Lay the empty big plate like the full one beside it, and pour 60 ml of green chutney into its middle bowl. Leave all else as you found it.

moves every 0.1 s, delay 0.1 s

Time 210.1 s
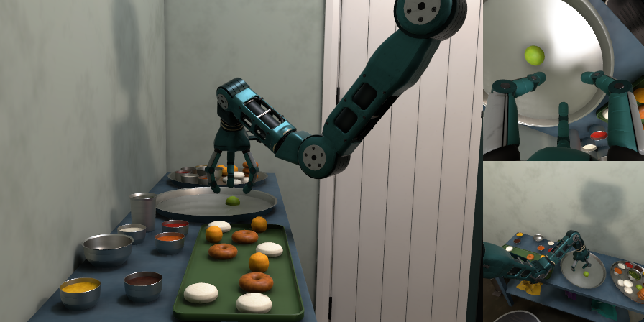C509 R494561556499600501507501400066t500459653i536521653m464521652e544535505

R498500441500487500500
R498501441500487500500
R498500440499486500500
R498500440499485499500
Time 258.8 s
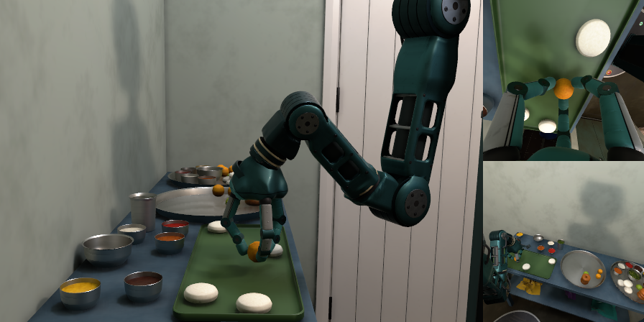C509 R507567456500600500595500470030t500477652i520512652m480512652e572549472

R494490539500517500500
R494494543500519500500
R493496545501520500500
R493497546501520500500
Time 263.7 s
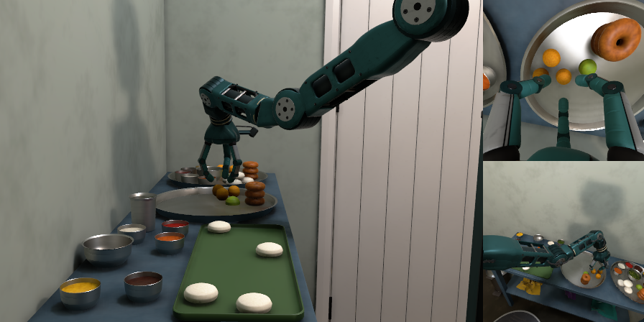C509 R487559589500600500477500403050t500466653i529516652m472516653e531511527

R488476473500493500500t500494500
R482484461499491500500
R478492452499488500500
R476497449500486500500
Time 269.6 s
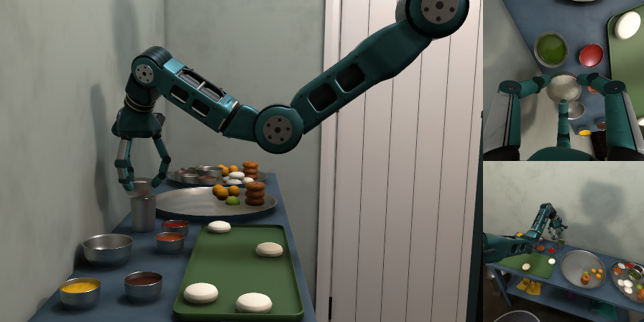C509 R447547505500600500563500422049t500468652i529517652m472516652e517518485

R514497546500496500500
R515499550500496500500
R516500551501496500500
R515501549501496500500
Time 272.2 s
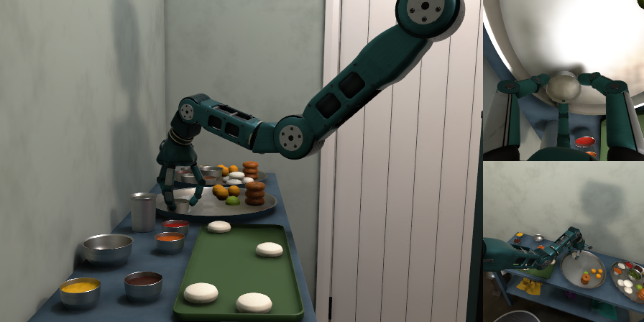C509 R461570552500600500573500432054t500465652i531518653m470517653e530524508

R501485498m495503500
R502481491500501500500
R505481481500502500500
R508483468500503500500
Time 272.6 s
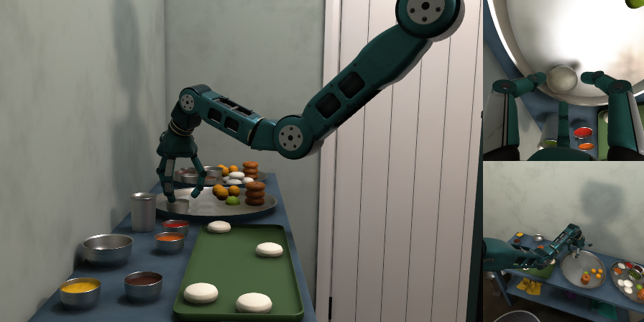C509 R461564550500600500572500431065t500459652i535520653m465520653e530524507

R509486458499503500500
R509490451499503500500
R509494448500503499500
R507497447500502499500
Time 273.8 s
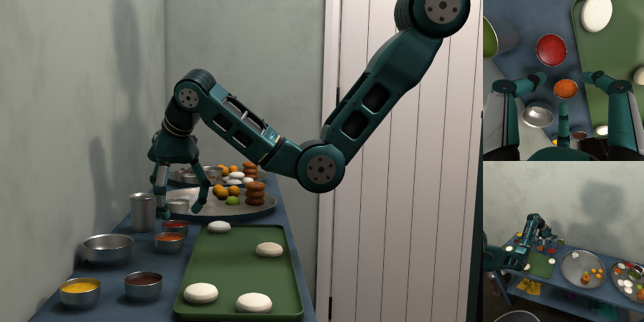C509 R466559488500600500568500426065t500459652i536521653m465520653e535535478

R498509486
R499507495
R499504498
hold
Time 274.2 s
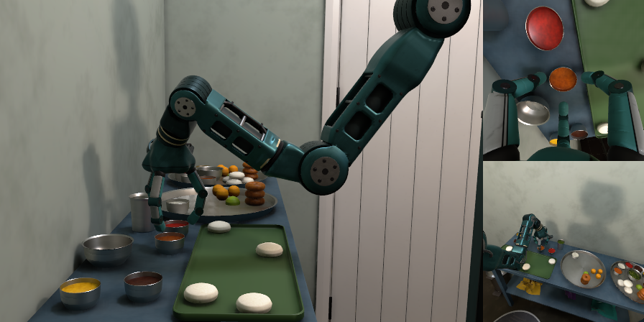C509 R466562482500600500568500426065t500459652i536521653m465520653e535535474

R500500500
hold
hold
R500505500
R500511500
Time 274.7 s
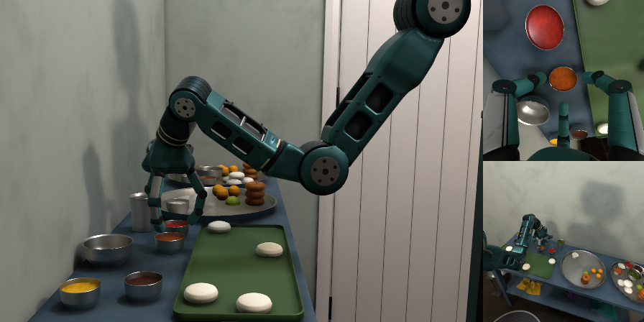C509 R466562482500600500568500427065t500459652i536521653m465520653e535535474

R500517500
R499519500
R499517500
R500512500
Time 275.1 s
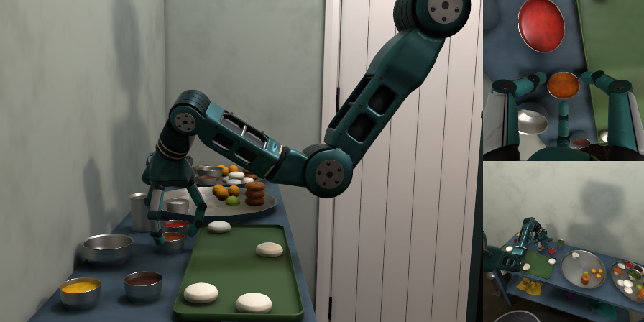C509 R465569482500600500568500427065t500459652i536521653m465520653e537537474

hold
R500501500
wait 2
Rt500505500i496497500m505497500
hold
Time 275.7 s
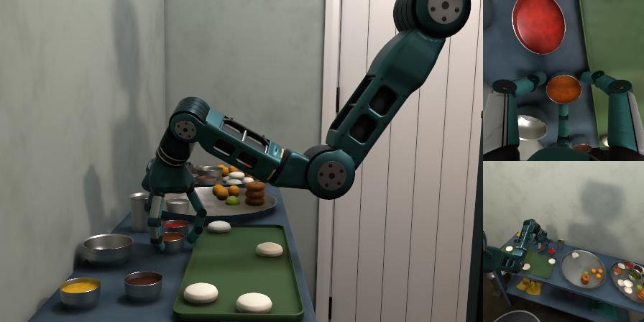C509 R465571482500600500568500427065t500459652i536521653m465520653e538537474

Rt500505500i495497500m505497500
Rt500505500i495497500m505497500
Rt500505500i495497500m505497500
Rt500505500i499499500m502499500
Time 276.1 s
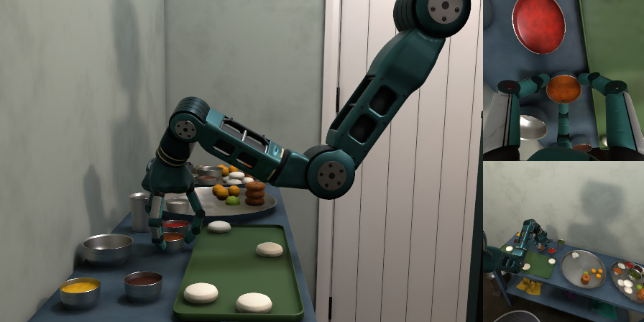C509 R465571482500600500568500427051t500467653i530517653m471517653e538537474

Rt500502499i496498498m504498498
Rt500505498i492495497m509495497
Rt500508497i487493496m513493495
hold
hold
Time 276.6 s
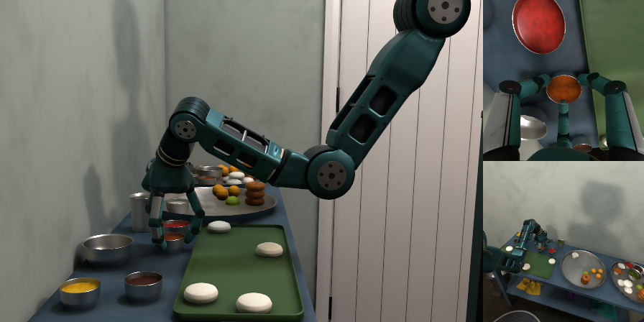C509 R465571482500600500568500427049t500467652i529517652m472516652e538537474

Ri489494496
R500498500
R500494500
R500488501
R500482501
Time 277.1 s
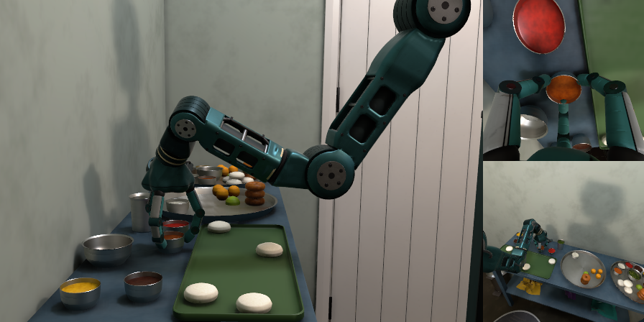C509 R465571482500600500568500426049t500467652i529517652m472516652e538537474

R501478505500501500500
R502479512500503500500
R504483523500507500500
R506488535500510500500
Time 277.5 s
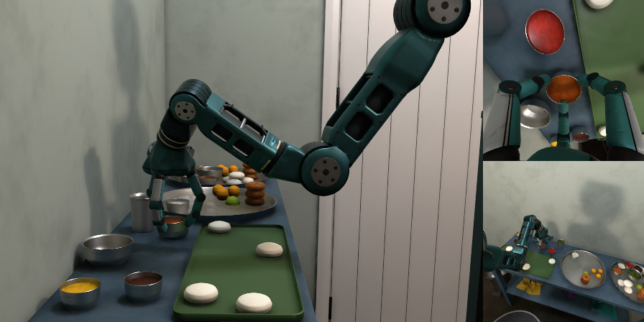C509 R466563484500600500566500425049t500467652i529517652m472516652e536535475

R507493544500513500500
R509497550500515500500
R509499553500516500500
R509500554500516500500
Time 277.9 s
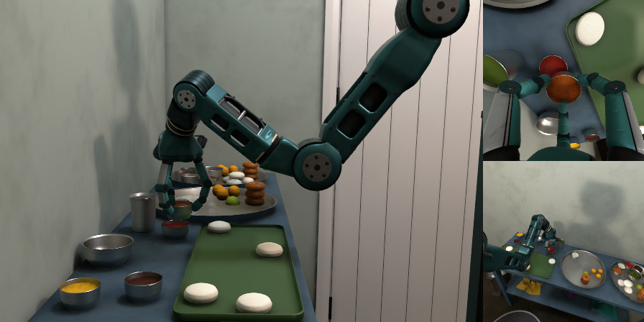C509 R468559501500600500552500415049t500467652i529517652m472516652e535535482

R509500554501515500500
R509499553501515500500
R509501551501515500500
R508504548500514500500
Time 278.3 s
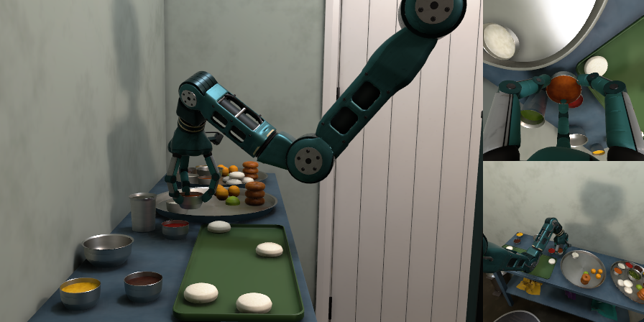C509 R472559524500600500532500405049t500467652i529517652m472516652e534533492

R507509540500511500500
R505514529501508500500
R503517517501504500500
R501519507
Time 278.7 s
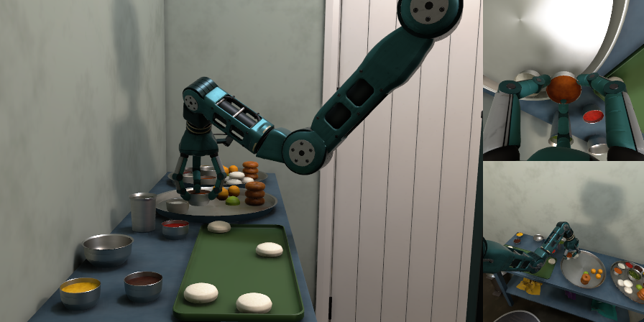C509 R475563541500600500516500401049t500467652i529517652m472516652e534531499

R500518501
R500513499
R500507499
R500503500
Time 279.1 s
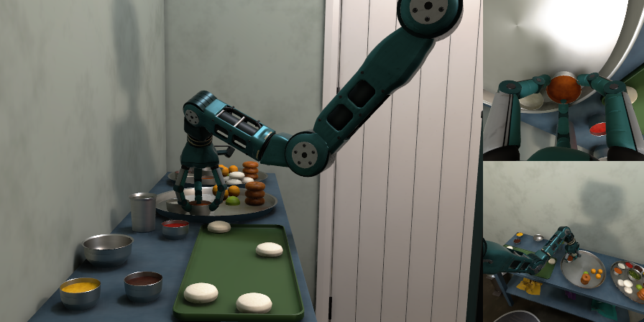C509 R475570543500600500515500401049t500467652i529517652m472516652e535532499

hold
R500500500500501500500
hold
hold
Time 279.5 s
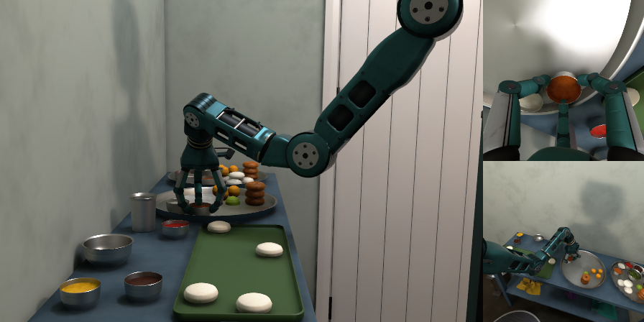C509 R475571543500600500514500401049t500468652i529517652m472516652e536532499

Rt500504499i495497499m506497499
R500499500t500499500i499500500m501500500
R500498500i501500500m499500500
R500498500t500499500i501501500m499501500
R500498500t500498500i502501500m498501500
R500497500t500497500i502501500m498501500
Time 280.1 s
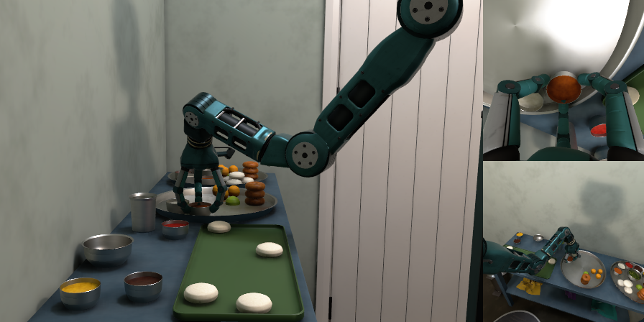C509 R475570543500600500514500401052t500466652i530518653m470517653e535532499

R500491500t500494500i505503500m494503500
R500484498500499500500i504502500
R498481491500497500500
R495483480500495500500
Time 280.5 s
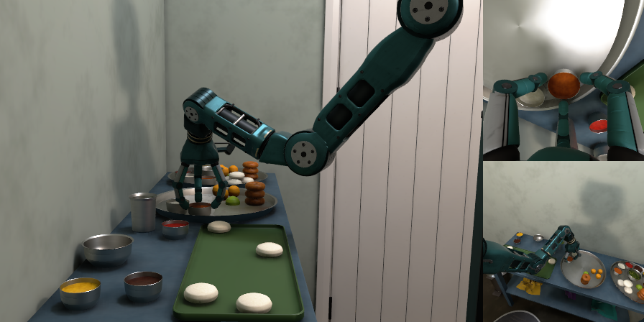C509 R475567542500600500514500401063t500460652i535520653m466520653e535531500

R491488465500491500500
R488493453500487499500
R486497447500485499500
R486500447500485500500
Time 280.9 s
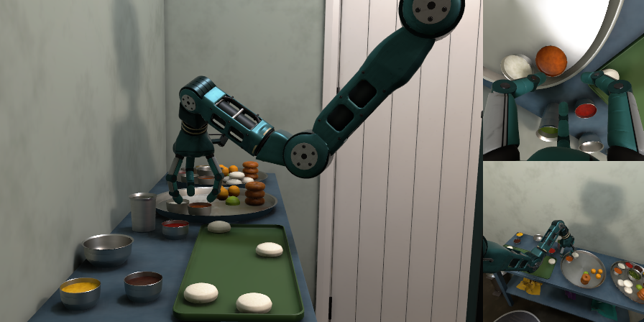C509 R472561530500600500526500404065t500459652i535520653m464521653e533532494

R487501452499487500500
R489502460499489500500
R493504474499492500500
R497507487
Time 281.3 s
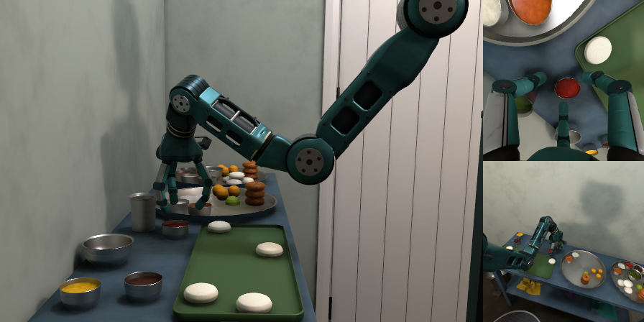C509 R467561510500600500544500410065t500459652i535520653m464521653e533533485

R499506496
R500503499500499500500
R500501500
hold
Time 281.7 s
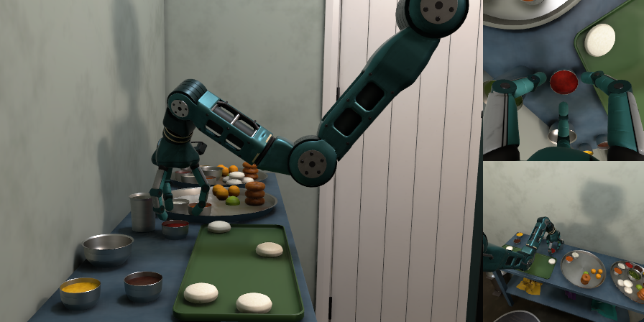C509 R466564506500600500548500412065t500459652i535520653m464521653e533534484

hold
R500504500500501500500t500498500i502501500m499501500
R499510499500502500500
R499515498500503500500
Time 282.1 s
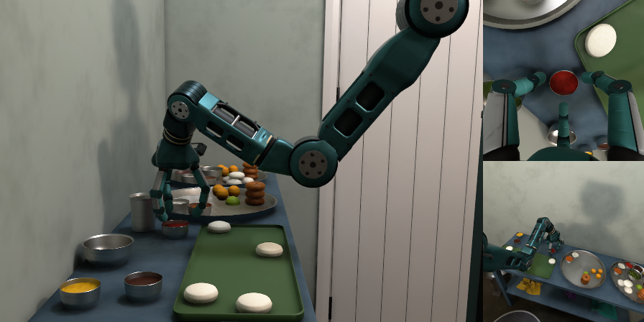C509 R466565506500600500547500412067t500458652i536521653m464521653e534534484

R499516498500503500500
R500513499
R500509499500502501500
R500505499
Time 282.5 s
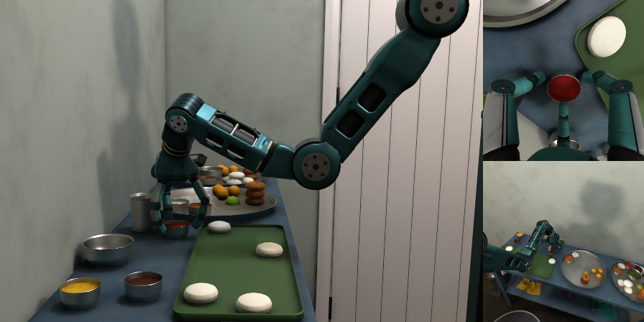C509 R465571505500600500545500411068t500458652i537521653m463521653e535535483

R500502500500500500500
hold
hold
Rt500502500i497499500m503498500
Rt500505500i496497500m505497500
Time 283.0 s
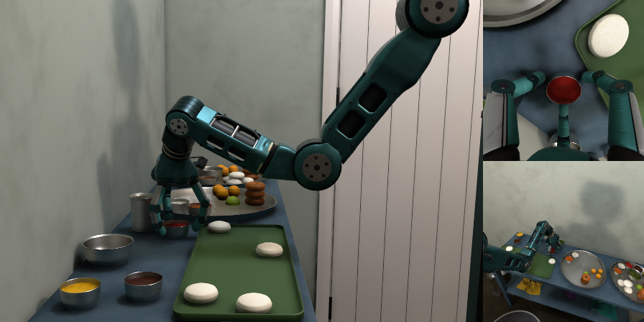C509 R465572505500600500544500410068t500458652i537521653m463521653e535535483

hold
Rt500505500i495497500m505497500
Rt500505500i495497500m505497500
Rt500505500i495497500m505497500
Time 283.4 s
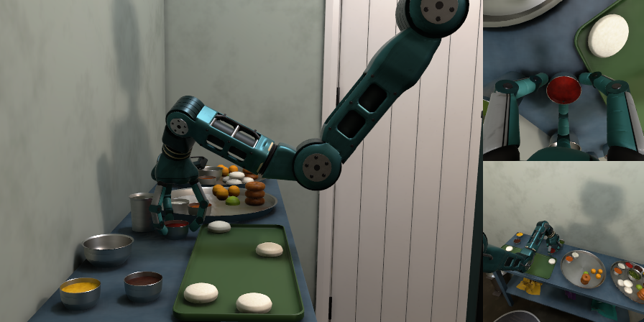C509 R465571505500600500544500410056t500464652i532518653m469518653e535535483

Rt500505500i495497500m501499500
Rt500502500i497498499m504498499
Rt500505498i493496497m509495497
Rt500508497i489493496m513492495
hold
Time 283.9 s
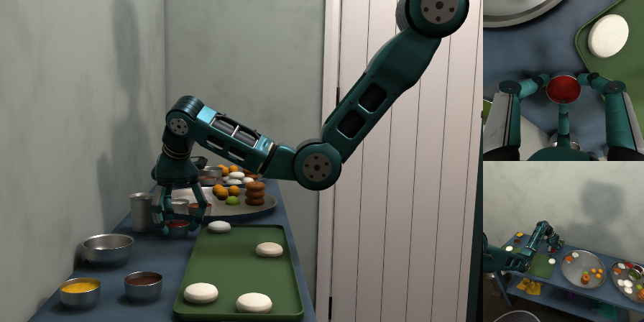C509 R465571505500600500544500410051t500466653i530517653m471517653e535535483

hold
R500499500i489494496
R500496500
R500490500
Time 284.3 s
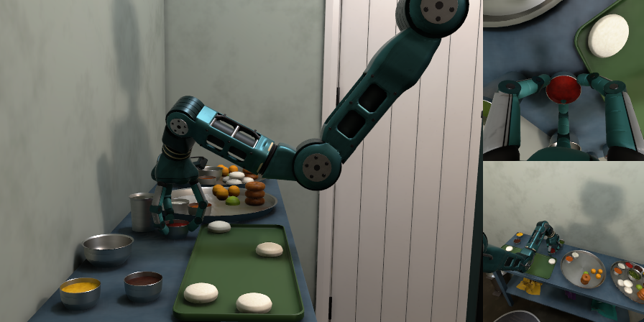C509 R465572505500600500544500410050t500467652i529517652m471517652e535535483

R500482500
R500475501
R500470505500501500500
R500470511500502500500
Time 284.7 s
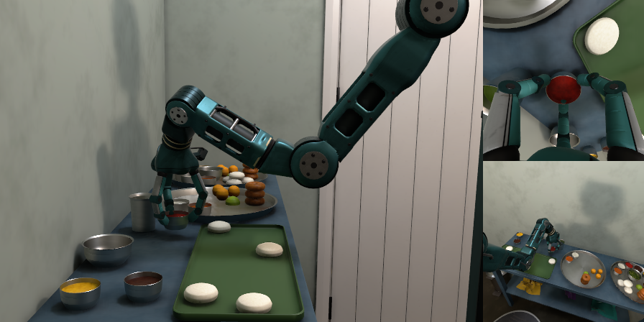C509 R465565505500600500544500410050t500467652i529517652m471517652e533534483

R500476519500503500500
R500483527500503500500
R500490536500504499500
R498495543500505500500
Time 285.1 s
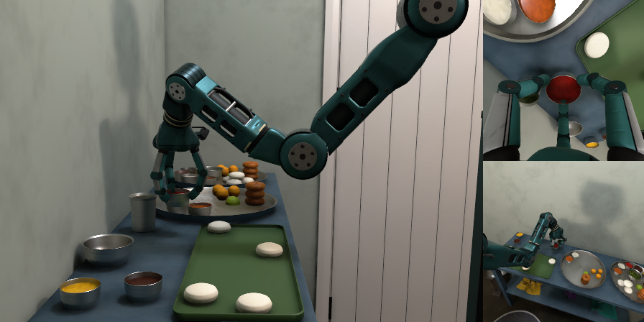C509 R465555513500600500541500409050t500467652i529517652m471517652e529530487

R495498549500505500500
R493500554500505500500
R490500557500505500500
R489500557501504501500
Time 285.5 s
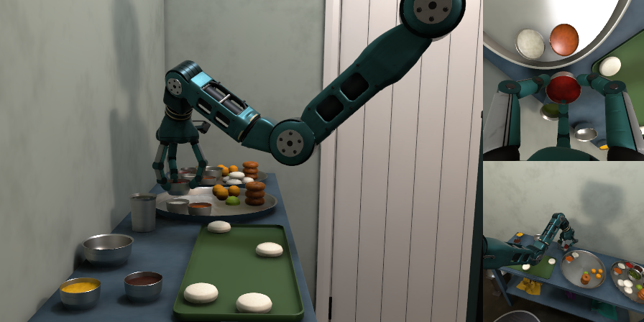C509 R464554532500600500534499406050t500467652i529517652m471517652e526525497

R487500555501503501500
R486503551501503501500
R487508544
R488514535
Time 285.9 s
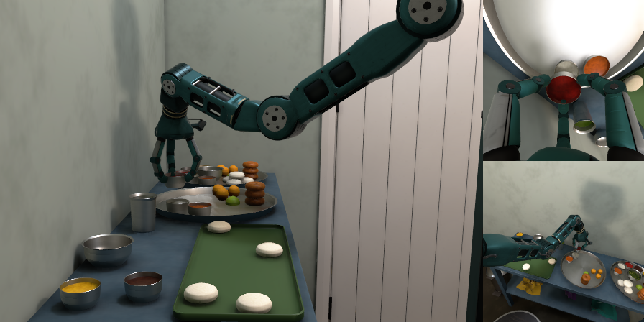C509 R458554555500600500529500404050t500467652i529517652m471517652e520513510

R491520524
R494524515
R497526506
R498525501500500500500
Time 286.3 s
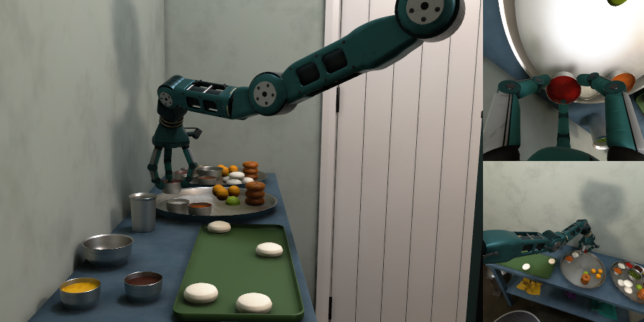C509 R455562567500600500529500404050t500467652i529517652m471517652e517502517

R499519499
R499511500
R499505500
hold
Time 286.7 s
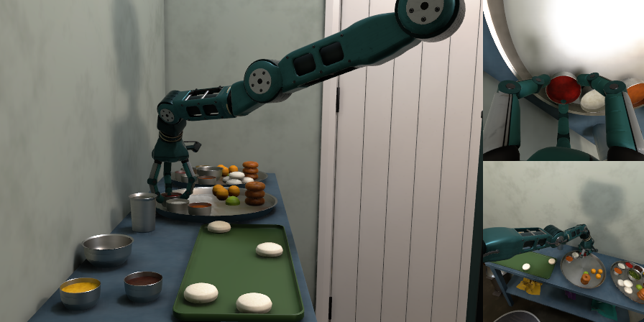C509 R455570567500600500528499404050t500467652i529517652m471517652e515495518

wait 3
Rt500506498i492496497m509495497
Rt500502499i497498499m503498499
R500499500t500499500i501500500m499500500
R500498500t500499500m499501500
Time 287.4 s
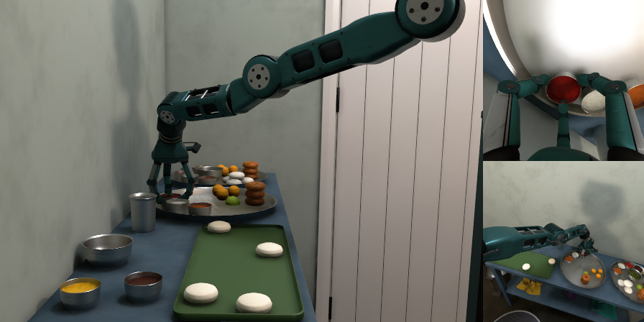C509 R454571567500600500529500404051t500466652i530517652m471517653e514494518

Rt500498500i501501500m499501500
R500497499t500498500i502501500m498501500
R500490499t500494500i505503500m495503500
R500481499t500493500i506503500m494503500
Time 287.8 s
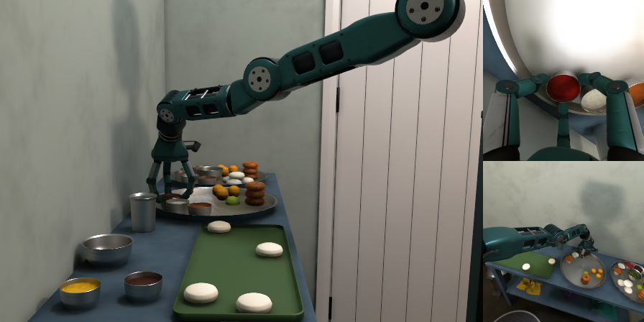C509 R454569567500600500528500404056t500463652i532518652m469518653e514495518

R500467500t500495500
R501456500
R501448499
R501446498
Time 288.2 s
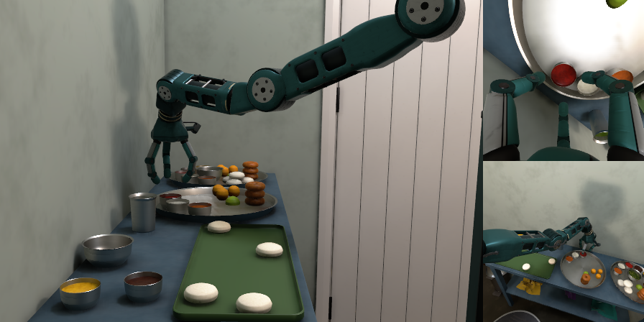C509 R454555567500600500529500404068t500458652i537521652m463521653e516501517

R500448494
R501454488
R503469480
R504483472
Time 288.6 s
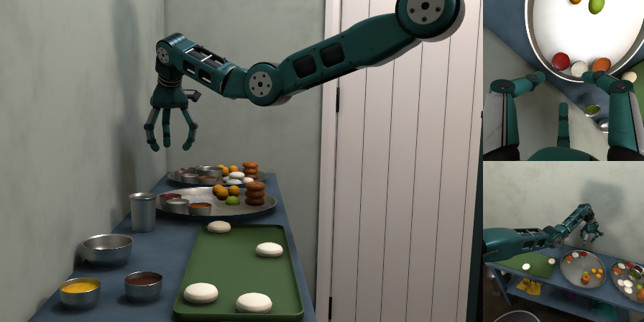C509 R455534564500600500529500404068t500457652i537521652m463521653e515498517

R505494460500499500500
R505498450500498500500
R505501445500498499500
R503501444499497499500
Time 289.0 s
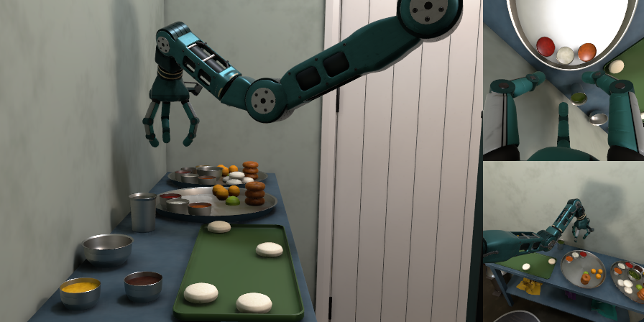C509 R457531546499600500530501405068t500457652i537521652m463521653e515506508

R502501444499497499500
R501501444500496500500
R500500444500496500500
R500500444499495499500
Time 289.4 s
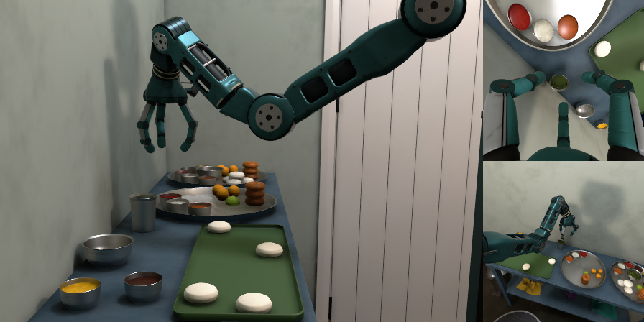C509 R458532523499600501535501406068t500457652i537521652m463521653e515513495

R499500444499495499500
R497500444500495500500
R496500444500495500500
R495500445500494499500
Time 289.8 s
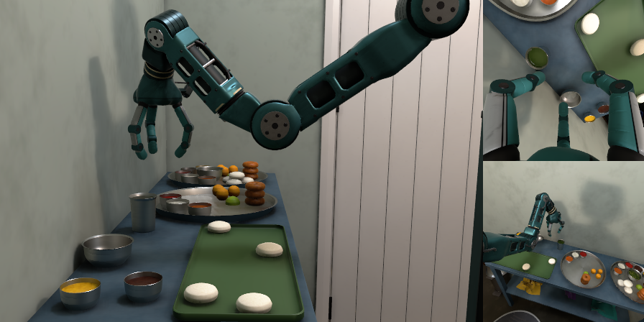C509 R457532499499600501541501409068t500457652i537521652m463521653e515516482

R494500445499494499500
R493500444499494500500
R492500445499495500500
R491500445500495500500
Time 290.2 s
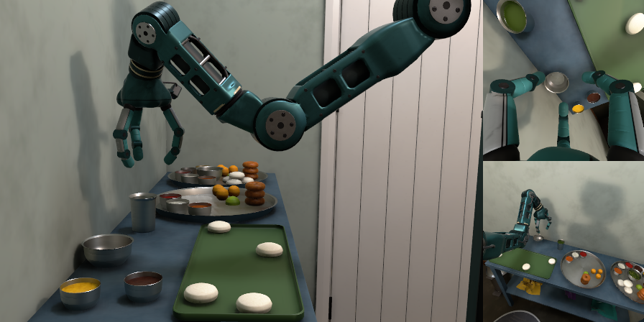C509 R455532476500600500549500413068t500457652i537521652m463521653e515515470

R490500445500495500500
R489499445500495500500
R488499446499496500500
R487500446499497501500
